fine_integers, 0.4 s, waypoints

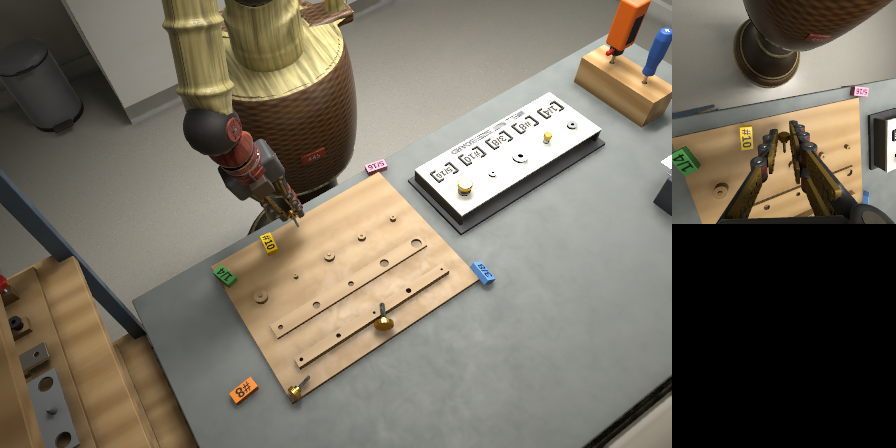R 398 -132 81, -5 28 -96, 1 96 28, 18. Base. Camera 1026 -256 891, -55 19 -81, 45 89 -9
39768,-13189,8055,-118,-30619,-4341,1784,0,0,0

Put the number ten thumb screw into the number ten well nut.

43905,450,10058,-2927,-25843,-6178,12,-6,10,1
